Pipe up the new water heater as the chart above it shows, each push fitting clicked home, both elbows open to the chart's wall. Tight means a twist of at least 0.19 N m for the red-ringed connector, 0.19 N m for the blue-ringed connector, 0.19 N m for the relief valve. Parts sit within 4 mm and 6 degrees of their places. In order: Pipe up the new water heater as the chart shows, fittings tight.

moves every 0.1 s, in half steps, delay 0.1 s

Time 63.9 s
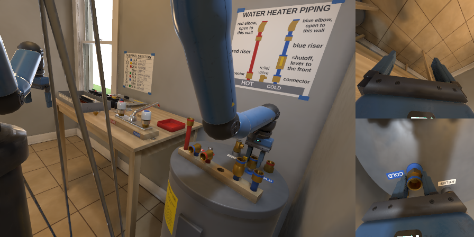C517 R593589406499600500439500579038e533532355 L343562435495599511400494506094e377537363

R500498500500618498500
R500498500498618500500
R500498500498618500500
R500498500498618500500
R498498500498618500500
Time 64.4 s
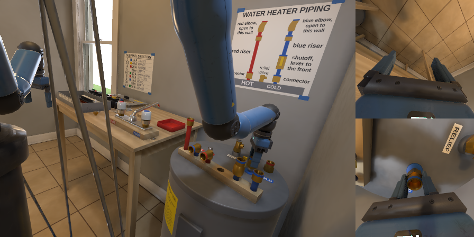C517 R593589406500600500544500590038e532532354 L344562435495599511400494506094e377537363

R498498500498618500500
R498498500498618500500
R500498500498618500500
R500498500500612500500
R500498500500590500500
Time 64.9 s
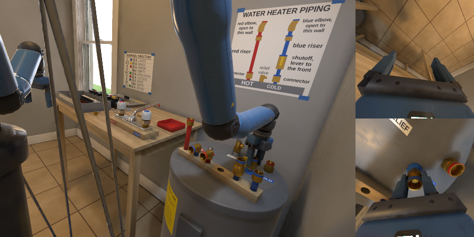C517 R593589406500600499600500502038e532532354 L343562435495599511400494506094e377537363

R500498502500566500500
R500498502500548500500
R500498502502536500500
R500498502502520500500
R500498500500510500500
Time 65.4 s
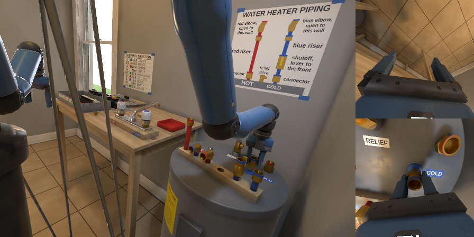C517 R593589406500600500593500463038e532532354 L344562435495599511400494506094e377537363

hold
hold
R498498500500508500500
R498498500500514500500
R498498500500514500500
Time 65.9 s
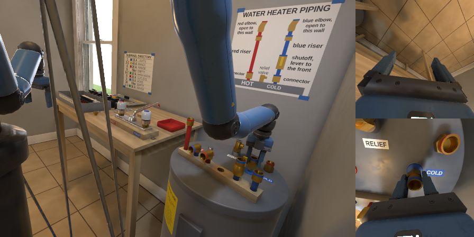C517 R593589406500600499591500459038e532532355 L344562435495599511400494506094e377537363

R498498498500512500500
hold
hold
R500498498500508500500
R498498498500514500500
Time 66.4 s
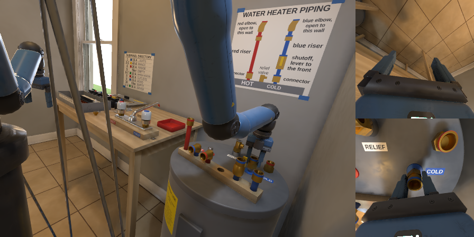C517 R593589406500600500588500453038e532532354 L344562435495599511400494506094e377537363

R498498500500514500500
R500498500500510500500
hold
hold
hold
R498498500500504500500
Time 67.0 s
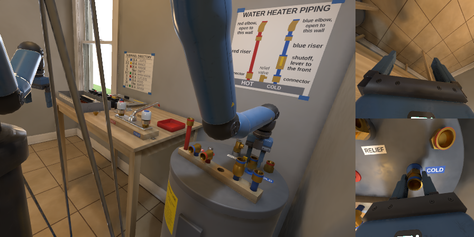C517 R593589406500600499586500448038e532532354 L343562435495599511400494506094e377537363

R498498500500508500500
R498498500500512500500
R500498500500514500500
R500498500500514500500
R498498498500512500500
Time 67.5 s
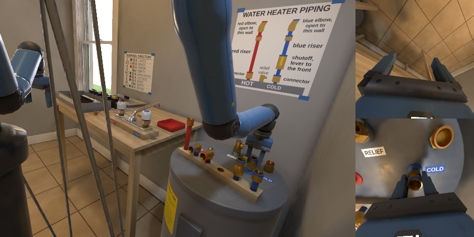C517 R594589406500600499583500444038e532532355 L344562435495599511400494506094e377537363

hold
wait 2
R498498500500504500514
R498498500500500500500
hold
hold
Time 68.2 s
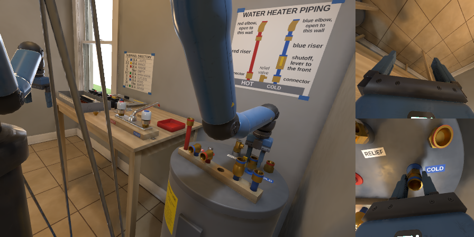C517 R593589406500600500582500443045e532532354 L344562435495599511400494506094e377537363

hold
R500498500
hold
hold
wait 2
R500474500
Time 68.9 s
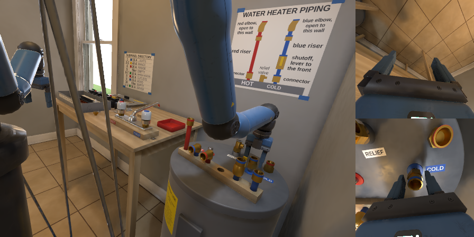C517 R593589406500600499582500443052e532532355 L343562435495599511400494506094e377537363

R500450500500494500500
R502454500500472500500
R504470499500448500500
R509476502500426502500
R515478505498410502500
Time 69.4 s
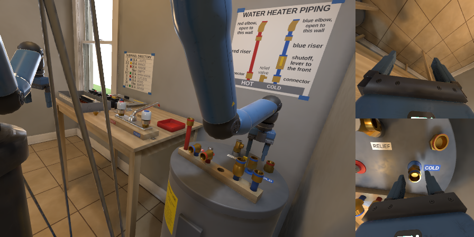C517 R594579406500600500597500476052e534531355 L343562435495599511400494506094e377537363

R521484504500404500500
R521492504500402500500
R522496506500402500500
R523498506500402500500
R523502506500402500500
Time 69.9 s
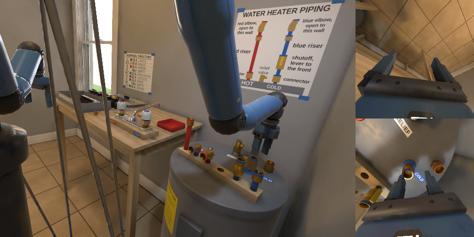C517 R600577408500600499584500555052e539527358 L343562435495599511400494506094e377537363

R523502506500402500500
R521504504500402500500
R521504504500402502500
R521506504500402502500
R523506506502402500500
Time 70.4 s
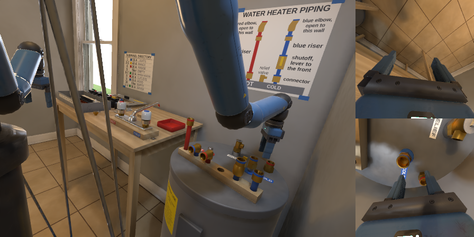C517 R606578409499600499506501600052e544523361 L343562435495599511400494506094e377537363

R522508506500402500500
R522508506500404500500
R522508506500402500500
R523508506502404500500
R523510504500414500500
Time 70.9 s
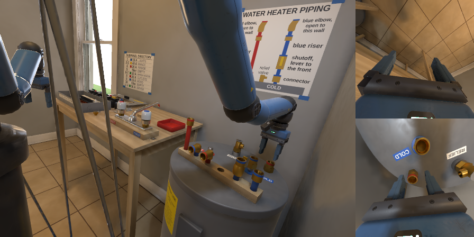C517 R612580411499600500424500565052e549518363 L343562435495599511400494506094e377537363

R521510504500428500500
R519508504500454500500
R517506503500482500500
hold
R502500500
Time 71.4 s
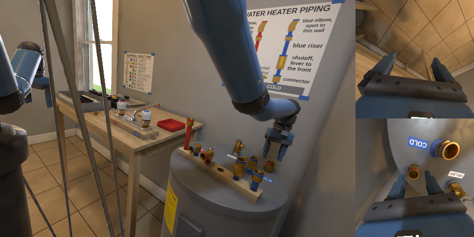C517 R617583412499600499403499525052e554513366 L344562435495599511400494506094e377537363

hold
hold
hold
R500516500502500498500
R500534502
R500542500
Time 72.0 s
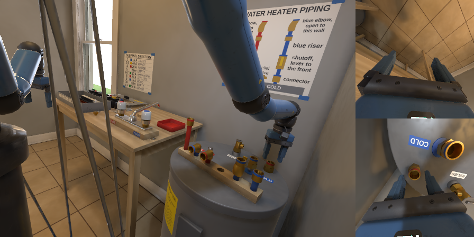C517 R617588412500600500403500525052e553513366 L343562435495599511400494506094e377537363

R502538502
R500538500
R500532500
R500518500
hold
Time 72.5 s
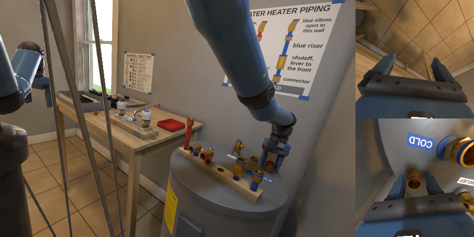C517 R617595412500600500403500525052e557508368 L344562435495599511400494506094e377537363

R500500500
R500500498500500500475
hold
hold
hold
hold
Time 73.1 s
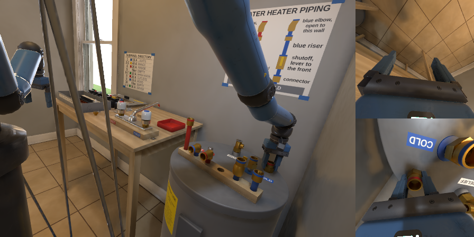C517 R617596412500600500403500525038e557508368 L343562435495599511400494506094e377537363

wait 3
R500496500 L500496500
R500486500e500488500 L500486500e500486500
R500472500e500470500 L500472500e500472498
R500458500e498462498 L500460498e500460500
R498448498e493468495 L500450498e498458502
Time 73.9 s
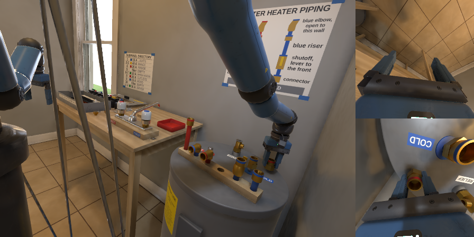C517 R617590412500600500403500525038e556503368 L344556435495599511400494506094e377532363

R500448498e495466497 L500450498e498456502
R500452500e498462498 L500454500e498458502
R500458500e500462500 L500460500e500460500
R500462500e500460500 L500464500e500460500
R500460500e500460500 L500460500e500460500
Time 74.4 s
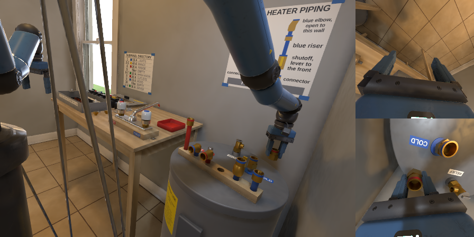C517 R617578412500600500403500525038e556493367 L344544435495599511400494506094e377520363

R500458500e500460500 L500460498e500460500
R498462498e500460500 L498462498e500460498
R498460498e500458500 L498462498e500460498
R500458500e500458500 L500458500e500458500
R500462500e502456502 L500462500e502460498
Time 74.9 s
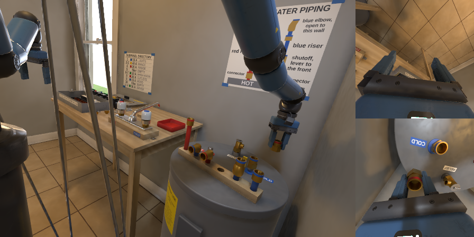C517 R617566412500600500403500525038e556482367 L343533435495599511400494506094e377509363

R500472500e507452505 L500474500e501464496
Re507470505 L500490500e501480496
L500498500
hold
hold
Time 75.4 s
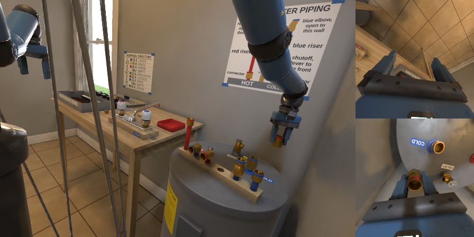C517 R617563412500600500403500525038e557476368 L344529435495599511400494506094e377505363

hold
R470504512500474500500
R439514524500444500500
R418520530500422500500
R413520535500408500500
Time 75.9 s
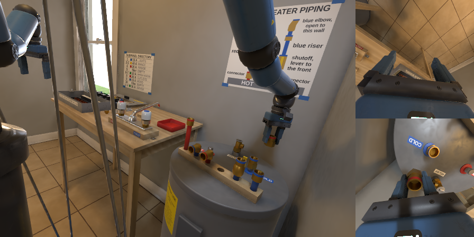C517 R606566416500600500401500489038e547485367 L344529435495599511400494506094e377505363

R411522535500402500500
R417522534500402500500
R421522532500402500500
R421522532500400502500
R419522532500400502500
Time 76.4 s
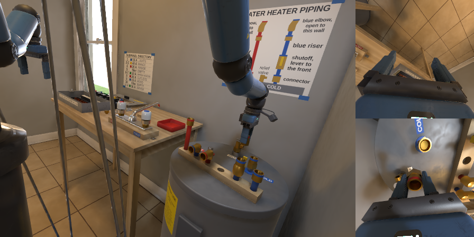C517 R583572425500600500450500413038e533494366 L344529435495599511400494506094e377505363

R417522532500402500500
R415524535500402500500
R415528535500406500500
R421530532502424500500
R430530526500448500500
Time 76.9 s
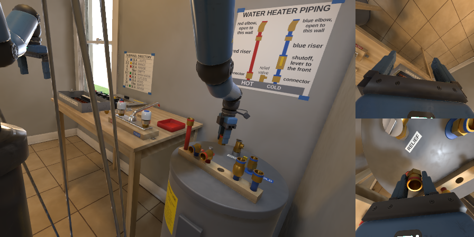C517 R560580434500600500534500406038e522497368 L343529435495599511400494506094e377505363

R453522519500472500500
R478514510
R492506502
hold
hold
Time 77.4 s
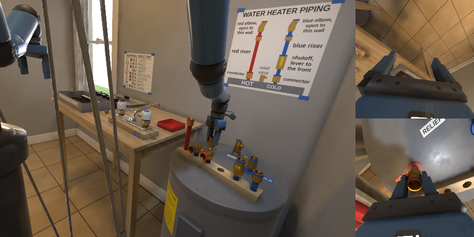C517 R553584437500600500545500411038e520497370 L344529435495599511400494506094e377505363

hold
hold
R500506500
R500512500
R500514498
R500514498
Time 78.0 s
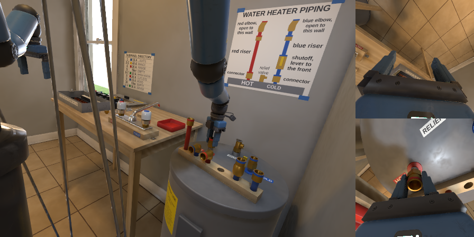C517 R553586437500600500545500411038e521496371 L344529435495599511400494506094e377505363

R500512500
R500510502500508500500
R500506500500548502500
R500504500502592502500
R500504500500612502500
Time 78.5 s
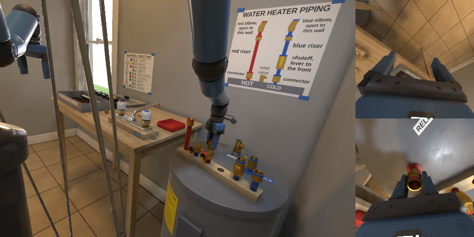C517 R553588437500600500511500401038e522494373 L343529435495599511400494506094e377505363

R500504500500616502500
R500504502500618500500
R500504502500618500500
R500504502500616500500
R500504502500616500500
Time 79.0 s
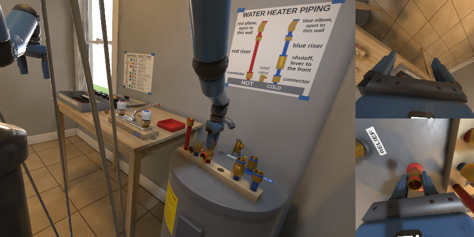C517 R553588437500600500411500454038e522494373 L343529435495599511400494506094e377505363

R500504502500618500500
R502504502500618500500
R502504502500616500500
R502504502500616500500
R502504502500618500500
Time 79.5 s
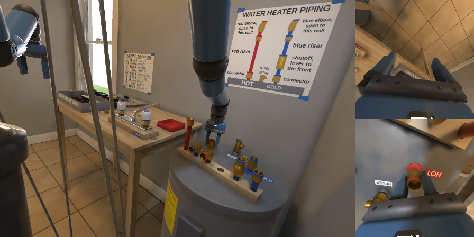C517 R553588437500600500413500549038e522494373 L343529435495599511400494506094e377505363

R502504502500618500500
R502504500500618500500
R502504500500618500500
R502504500500616500500
R502504500500616500500
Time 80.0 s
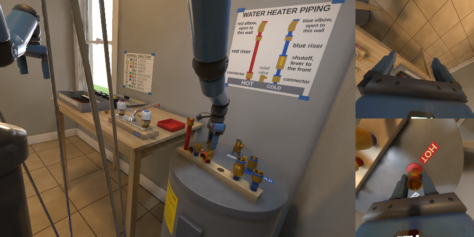C517 R553588437500600500516500599038e522494373 L343529435495599511400494506094e377505363

R502504500500618500500
R502504500500618500500
R502504498500618500500
R502504498498608500512
R502504498498568500500
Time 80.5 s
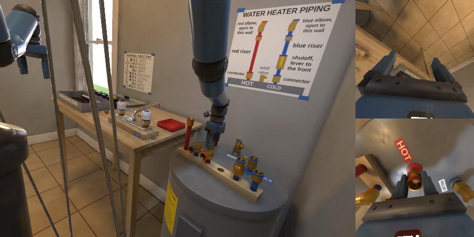C517 R553588437500600500590500543038e522494373 L343529435495599511400494506094e377505363

R502504498500526500500
hold
hold
hold
hold
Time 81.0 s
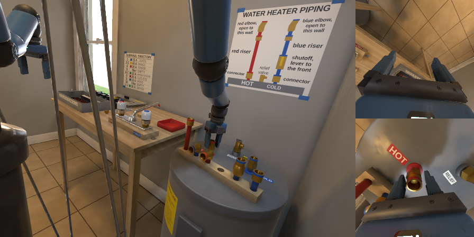C517 R554589437500600500595500532050e522494373 L344529435495599511400494506094e377505363

R498498500
hold
hold
hold
R500498500500452500500
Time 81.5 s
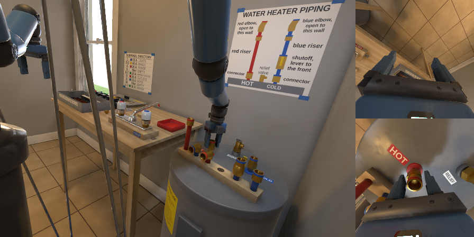C517 R553589437500600500593500537050e522494373 L343529435495599511400494506094e377505363

R500496500500404500500
R500496500500388500500
R500498500500388500500
R500500500500388500500
R500500500500388500500
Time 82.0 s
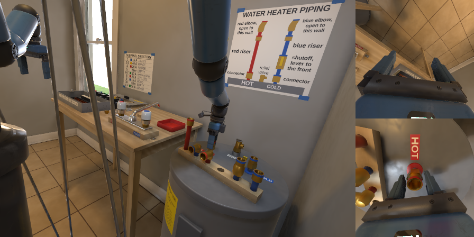C517 R553588437500600500525500597050e522494373 L343529435495599511400494506094e377505363

R500500500500388500500
R500500500500388500500
R500498500500388500500
R500498500500388502500
R500500500500388502500
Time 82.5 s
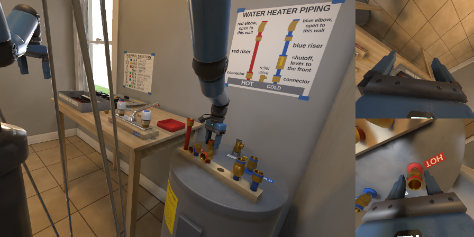C517 R553588437499600500428500569050e522494373 L344529435495599511400494506094e377505363

R500500500502388500500
R500500500502388500500
R500500498500388500500
R500498500500388498500
R500498500500388498500
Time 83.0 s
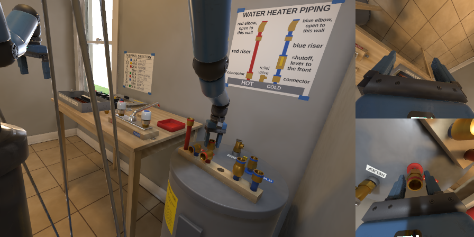C517 R553588437500600500404500471050e522494373 L344529435495599511400494506094e377505363

R500500500500388500500
R500500500500388500500
R500500500502388500500
R500500498500388500500
R500498498500388500500
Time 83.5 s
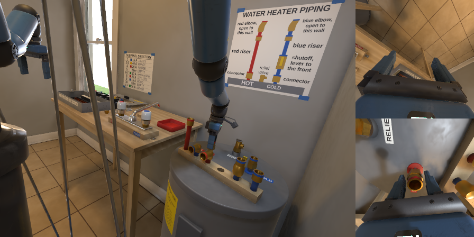C517 R553589437500600500489500401050e522494373 L344529435495599511400494506094e377505363

R500498500500394500477
R500500500500434500500
hold
hold
hold
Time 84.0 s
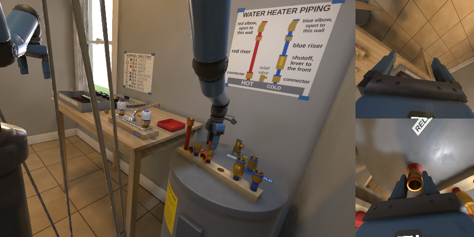C517 R553588437500600500529500404040e522494373 L344529435495599511400494506094e377505363

hold
R500500500500508500500
R500500500500546500500
R500500500500588500500
R500500500500608500500
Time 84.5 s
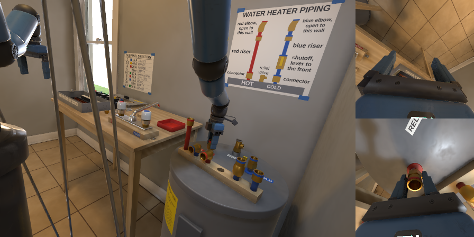C517 R553588437500600500495500400040e522494373 L343529435495599511400494506094e377505363

R500500500500612500500
R500500500500614500500
R500500500500614500500
R500500500500612500500
R500500500500612500500
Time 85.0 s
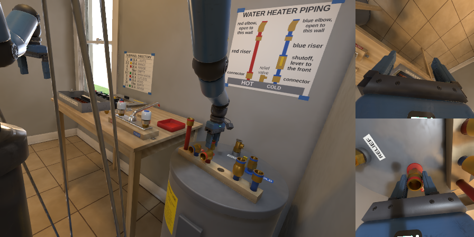C517 R553589437500600500410500456040e522494372 L343529435495599511400494506094e377505363

R500500500500612500500
R500500500500612500500
R500500500500612500500
R500500500500612500500
R500500500500612502500
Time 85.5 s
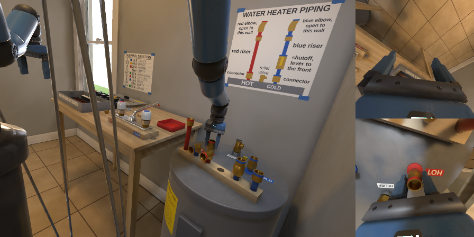C517 R553589437500600500418500557040e522495372 L343529435495599511400494506094e377505363

R500500500500612502500
R500500500500612502500
R500500500500614502500
R500500500500614502500
R502500500500612502500
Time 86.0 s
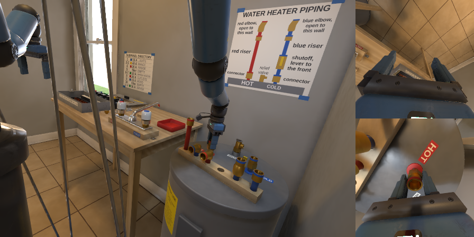C517 R553589437500600500510500600040e522494373 L343529435495599511400494506094e377505363

R502500500500612500500
R502500500500612500500
R500500500500612500500
R500500500500606500510
R500498500500566500500
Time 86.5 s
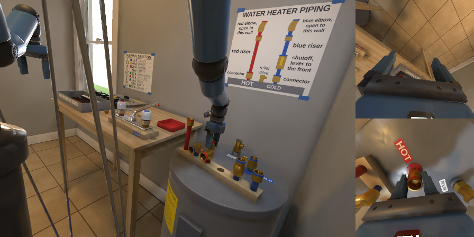C517 R553589437500600500591500542040e522494372 L343529435495599511400494506094e377505363

hold
hold
hold
hold
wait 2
R502500500500454500500
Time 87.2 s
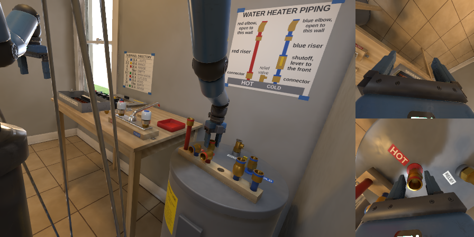C517 R553589437500600500594500533050e522495372 L344529435495599511400494506094e377505363

R500500500500406500500
R500500500500390500500
R500500500500388500500
R500500500500388500500
R500500498500388500500
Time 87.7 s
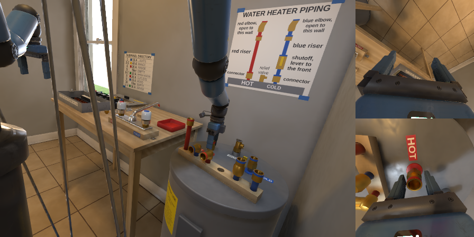C517 R553589437500600500535500594050e522494373 L343529435495599511400494506094e377505363

R500498498500388500500
R500498500500388500500
R500500500500388500500
R500500500500388500500
R500500500500386500500
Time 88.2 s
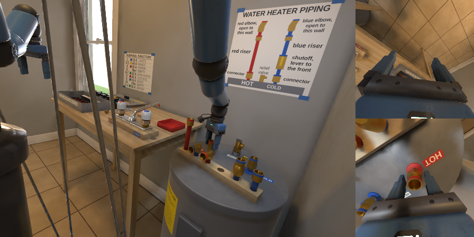C517 R553589437500600500428500569050e522494373 L344529435495599511400494506094e377505363

R500498500500388500500
R500498500502388500500
R500500500502388500500
R500500498500388500500
R500498498500388500500
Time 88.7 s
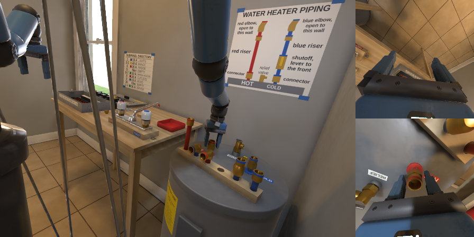C517 R553589437500600500402500481050e522494373 L343529435495599511400494506094e377505363

R500500500500386500500
R500500500500386500500
R500500500500388500500
R500500500502388500500
R500498500502388500500
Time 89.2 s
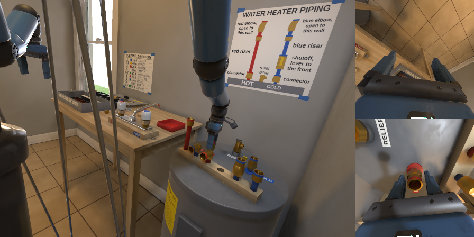C517 R553589437499600500469499405050e522494373 L344529435495599511400494506094e377505363

R500498500500396500477
R500500500500434500500
hold
hold
hold
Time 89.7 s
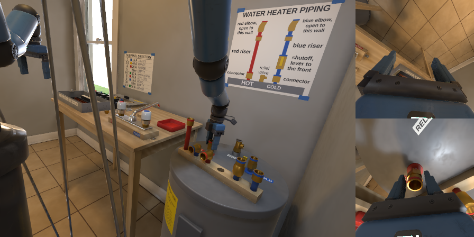C517 R553589437499600500529500404040e522494373 L344529435495599511400494506094e377505363

R500498500
R500498500500508500500
R500498500500548500500
R500498500500590500500
R500498500500608500500
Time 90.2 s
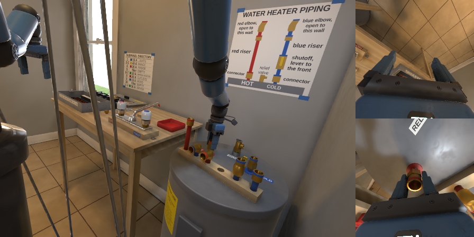C517 R553589437499600500505500400038e522494373 L344529435495599511400494506094e377505363

R500498500500610500500
R500498500500612500500
R500498500500614500500
R500498500498612500500
R500498500498612500500
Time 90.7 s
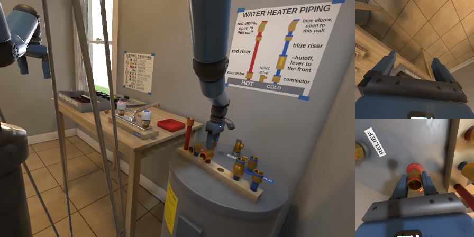C517 R553589437500600500410500456038e522494372 L343529435495599511400494506094e377505363

R500498500500612500500
R500498500500612500500
R500498500500612502500
R500498500500612502500
R500498500500614500500
